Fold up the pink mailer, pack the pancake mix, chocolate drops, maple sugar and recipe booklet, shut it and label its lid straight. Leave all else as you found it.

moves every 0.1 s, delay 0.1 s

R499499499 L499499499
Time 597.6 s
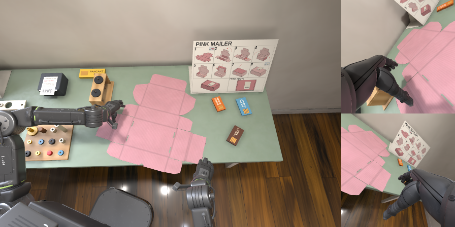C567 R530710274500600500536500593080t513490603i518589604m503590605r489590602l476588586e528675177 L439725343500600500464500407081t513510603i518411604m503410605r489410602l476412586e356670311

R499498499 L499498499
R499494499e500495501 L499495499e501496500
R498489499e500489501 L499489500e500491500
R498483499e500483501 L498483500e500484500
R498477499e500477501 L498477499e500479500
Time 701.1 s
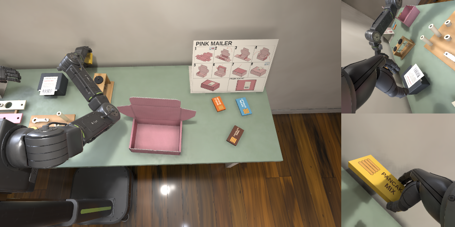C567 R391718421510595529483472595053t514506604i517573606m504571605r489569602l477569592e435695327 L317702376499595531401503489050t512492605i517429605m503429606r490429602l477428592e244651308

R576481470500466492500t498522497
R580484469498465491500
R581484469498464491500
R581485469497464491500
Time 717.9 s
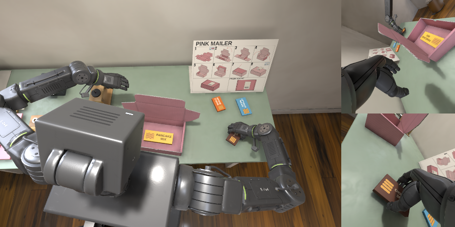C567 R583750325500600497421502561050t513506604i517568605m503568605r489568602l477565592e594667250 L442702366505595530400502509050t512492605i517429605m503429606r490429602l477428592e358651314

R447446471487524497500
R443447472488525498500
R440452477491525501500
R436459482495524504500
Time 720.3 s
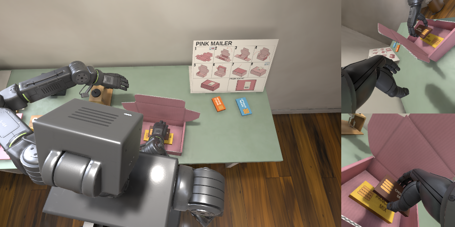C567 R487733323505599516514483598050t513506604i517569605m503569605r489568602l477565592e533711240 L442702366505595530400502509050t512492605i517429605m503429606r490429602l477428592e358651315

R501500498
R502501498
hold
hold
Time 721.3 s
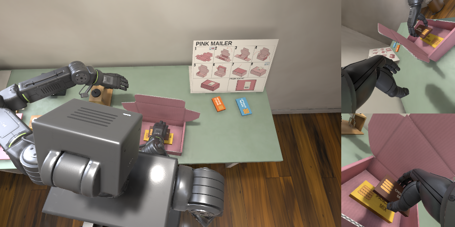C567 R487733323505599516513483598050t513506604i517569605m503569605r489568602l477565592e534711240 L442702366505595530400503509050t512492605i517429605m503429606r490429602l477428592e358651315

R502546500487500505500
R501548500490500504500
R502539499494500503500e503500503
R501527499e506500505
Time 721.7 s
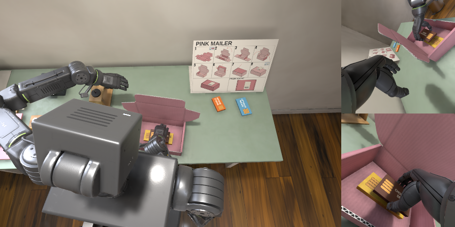C567 R487746323501600504514496599050t513506604i517569605m503569605r489568602l477565592e531711239 L442702366505595530400503509050t512492605i517429605m503429606r490429602l477428592e358651315

R502515499e507500505
Re504500504
hold
hold
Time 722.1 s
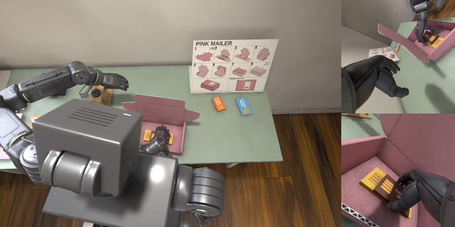C567 R487752323500600502514498599050t513506604i517569605m503569605r489568602l477565592e532711240 L442702366505595530400503509050t512492605i517429605m503429606r490429602l477428592e358651315

hold
Rt500512500i500494500m501497500r500498500
Rt501500500i500499500m500499500r500499500
Rt500499500i500501500m500501500r500501500l500501500
Rt500499500i500502500m500502500r500502500l500502500
Rt500499500i500503500m500503500r500503500l500503500
Rt500498500i500503500m500504500r500503500l500504500
Rt500493500i500509500m500511500r500510500l500512498
Rt500495500m500513500l500513498
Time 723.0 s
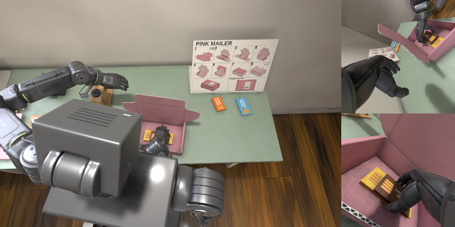C567 R487752323500600502514498599060t513501604i518574606m503573605r489574602l477571592e532711240 L442702366505595530400503509050t512492605i517429605m503429606r490429602l477428592e358651315

hold
Rm500502500
R500498499
R500497499m500497501
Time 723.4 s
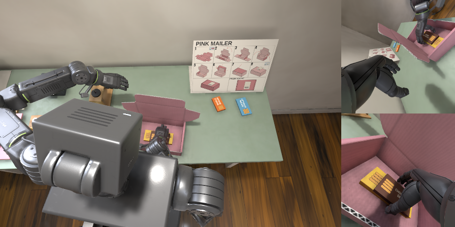C567 R487752323500600502514498599070t513498604i518580606m503582605r489580602l477581589e532711240 L442702366505595530400503509050t512492605i517429605m503429606r490429602l477428592e358651315

R500491499
R501481499
R501469498503500499500
R501458498508500497500
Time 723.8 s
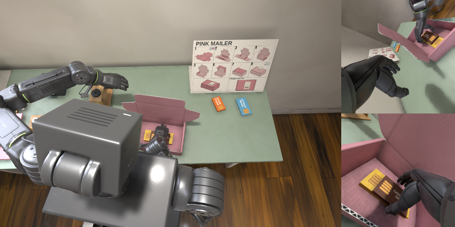C567 R487749323500600502514498599069t513498604i518580606m503580606r489580602l477581589e532711240 L442702366505595530400503509050t512492605i517429605m503429606r490429602l477428592e358651315

R510457496508502498500e495498485
R528463493505504504500e512495483
R550471491499507510500e531491481
R570476488494509516500e550485481
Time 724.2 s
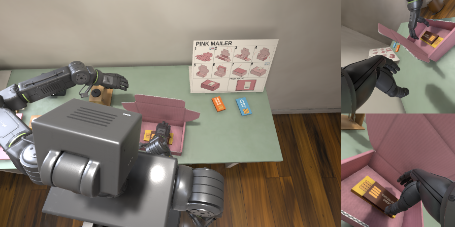C567 R491736322500600509516492598069t513498604i518580605m503580606r489580602l477581589e532711237 L442702366505595530400503509050t512492605i517429605m503429606r490429602l477428592e358651315

R581478487492513518500e556480480
R587480486491516518500
R588483486490520515500
R589487487490523513500e548471482
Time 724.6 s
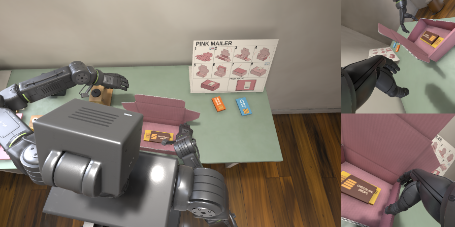C567 R515730318481598501530504595069t513498604i518580605m503580606r489580602l477581589e548705230 L442702366505595530400503509050t512492605i517429605m503429606r490429602l477428592e358651315

R588490489489525510500e559462490
R587493494489526508500e571451499
R584495504490524505500e575444513
R579497517491521501500e570445528
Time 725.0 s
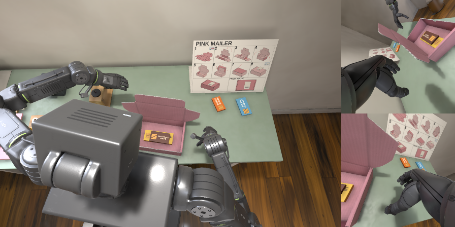C567 R542727315469595497552520583069t513498604i518580605m503580606r489580602l477581589e565695226 L442702366505595530400503509050t512492605i517429605m503429606r490429602l477428592e358651315

R571499533493516495500e559452545
R563502547494512489500e546462560
R554506559495509486500e529478570
R544509566496510484500e513492574
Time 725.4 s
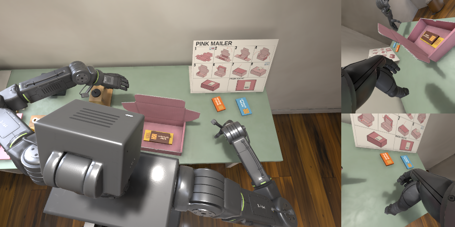C567 R563728326473596494566524571069t513498604i518580605m503580606r489580602l477581589e585679237 L442702366505595531400502509050t512492605i517429605m503429606r490429602l477428592e358651315

R532513571499513483500e497506577
R516517574502517484500e488507583
R500522576505521485500e483497592
R487526578507525486500e476485602
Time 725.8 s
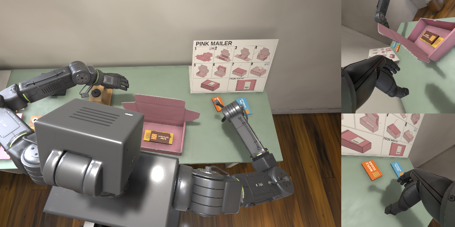C567 R574734350488599495581512558069t513498604i518580605m503580606r489580602l477581589e586678267 L442702366505595531400502509050t512492605i517429605m503429606r490429602l477428592e358651314

R483524573509525486500e468480599
R484519563509522487500e462483585 L499500499
R488511546507516490500e466489560
R492505526505509494500
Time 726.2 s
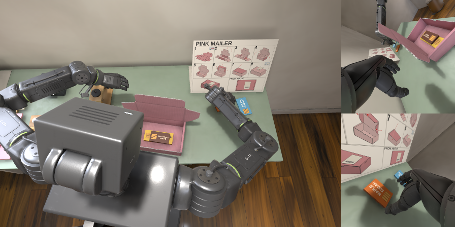C567 R570741369500600503593499538069t513498604i518580605m503580606r489580602l477581589e579674290 L442702367505595530400502509050t512492605i517429605m503429606r490429602l477428592e358651314

R494501511503504497500
hold
hold
R499500500
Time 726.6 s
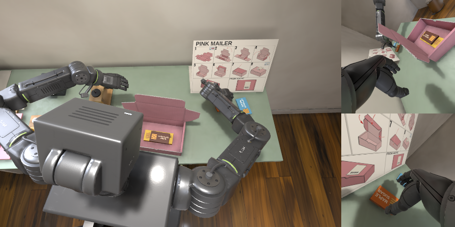C567 R569742374504600506595495532069t513498604i518580605m503580606r489580602l477581589e574673298 L442702366505595531400502509050t512492605i517429605m503429606r490429602l477428592e357651314

hold
R500507499499500500500t500504501i500499500r500499500l500499501
R502519498496501501500t500511501i500496501m500498500
R503531498495501502500t500504500i500499500m500499499
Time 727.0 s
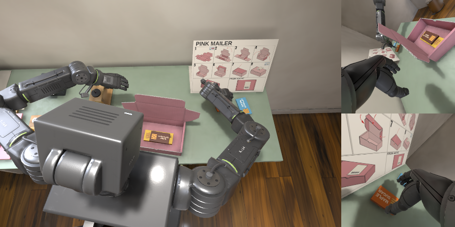C567 R569743374504600505595495532067t513500605i518579606m503580606r489580602l477581589e573673298 L442702366505595530400502509050t512492605i517429605m503429606r490429602l477428592e357651314

R503538498t500510500i500495500m500497499
R501536499t500495499i500501499m500501500
R501529498499500500500m500501500
R500518498
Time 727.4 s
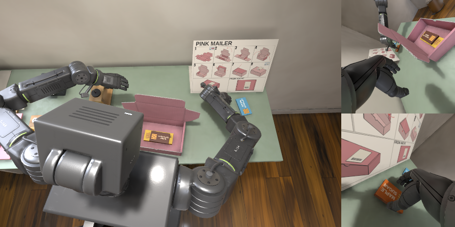C567 R570754374502600501595498531059t513505605i517576605m503578605r489579602l477579590e568677300 L442702366505595530400502509050t512492605i517429605m503429606r490429602l477428592e357651314

hold
hold
hold
hold
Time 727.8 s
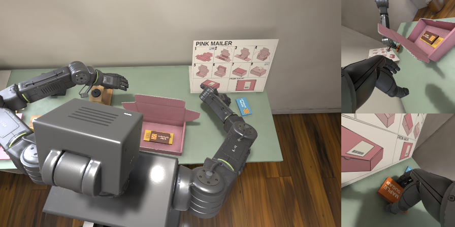C567 R570757374502600501595498531065t513501604i518578605m503579605r489579602l477579590e566679301 L442702366505595531400502509050t512492605i517429605m503429606r490429602l477428592e357651314

R500502499t499504500i500496500m500497500r500497500l500497501
Rt499509500i500490500m500491500r500492500l500491501
Rt500513500i500487500m500488500r500488500l500488501
Rt500514500i500487500m500488500r500488500l500489500
Rt500514500i500490500m500488500r500488500l500495500
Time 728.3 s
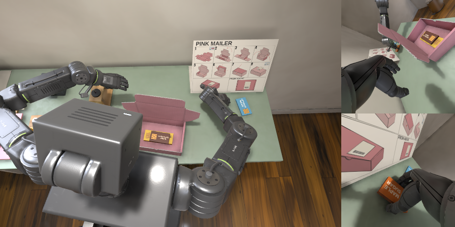C567 R569757374502600501595498531051t512504604i518567605m503569605r489570602l477568592e566679301 L442702366505595530400503509050t512492605i517429605m503429606r490429602l477428592e357651314

Rt500504500i500501500m500495500r500495500l500496500
Rt500506500i500499500m500501500r500499500
Rt501515499i500495499m500500499r500499500
Rt501524497i500490498m500498499r500498499
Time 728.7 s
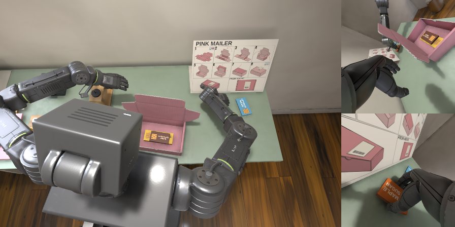C567 R569757374502600501595498531048t512504604i518565605m503565605r489565602l477563592e566679301 L442702366505595530400503509050t512492605i517429605m503429606r490429602l477428592e357651314

Rt501526497i500490498m500496499
Ri500489498m500494499l500498500
Ri500488498
R502501499
R502496498
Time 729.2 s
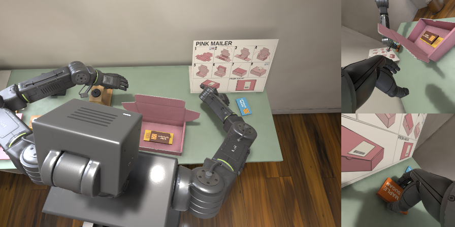C567 R569757374501600501595498531045t512506604i518563605m503564605r489565602l477561592e566679301 L442702366505595530400503509050t512492605i517429605m503429606r490429602l477428592e357651314

R503490496500499500500i499489498
R508484484501493503500e529488481
R515479468503486507500e549480462
R523475450504478511500e565470440
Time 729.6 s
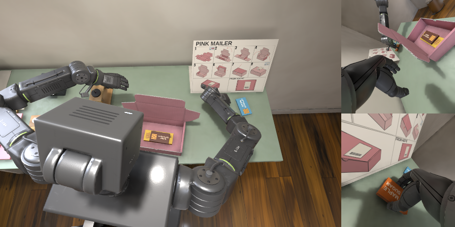C567 R571753371499600501593500537045t513507604i517564605m503565605r489565602l477561592e573677296 L442702367505595530400503509050t512492605i517429605m503429606r490429602l477428592e357651314

R528471437505473514500e568461424
R526469430505470513500e561454419
R518468429506469510500
R503469430506470504500
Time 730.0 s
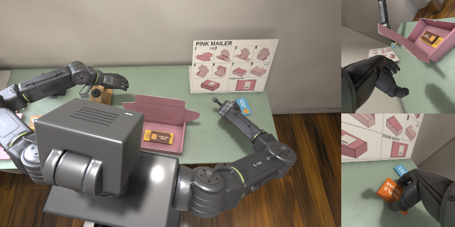C567 R578746355487599505580507559045t513507604i517564605m503565605r489565602l477561592e589668279 L442702366505595530400502509050t512492605i517429605m503429606r490429602l477428592e357650314

R487470432507472498500
R469472433508474490500
R455474436509476484500
R443476441511477481500
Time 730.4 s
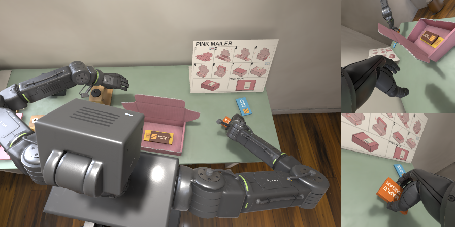C567 R575737334489599509559499580045t513507604i517564605m503565605r489565602l477561592e598654257 L442702366505595530400502509050t512492605i517429605m503429606r490429602l477428592e357651314

R435478448512478480500
R429481458512477482500
R424483467512476483500e492530508
R420486478511474485500
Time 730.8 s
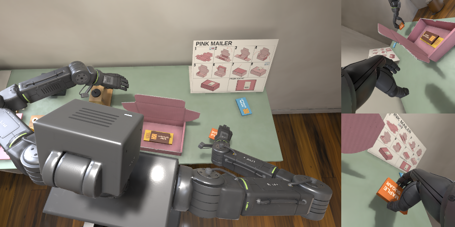C567 R556731319508598520536479591045t513507604i517564605m503565605r489565602l477561592e598653251 L442702366505595530400502509050t512492605i517429605m503429606r490429602l477428592e358651314

R416488486510473486500e480554516
R414490491509473487500t500524497i500488498r501498500e471564510
R413492495508476489500e461572501
R415496500504483493500e448578495
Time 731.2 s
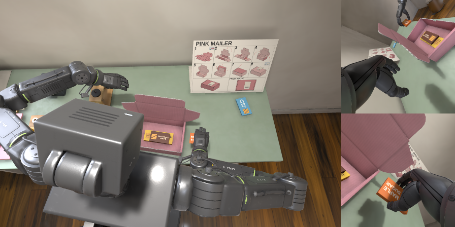C567 R530727315515593533504466594045t513507604i517564605m503565605r489565602l477561592e593668255 L442702366505595530400502509050t512492605i517429605m503429606r490429602l477428592e358651315

R417501507499491498500e430584486
R418507516492502505500e403589471
R423512522487511510500e377583460
R435513522485516512500e373563460
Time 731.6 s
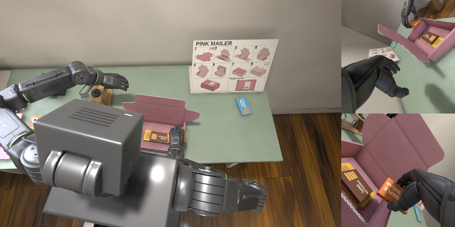C567 R504728318514593533495467594045t512507605i518564605m503565605r490566602l477561592e574694252 L442702366505595530400502509050t512492605i517429605m503429606r490429602l477428592e358651314

R450512518486515511500e389540469
R469509510491511508500e425519481
R484505505
hold
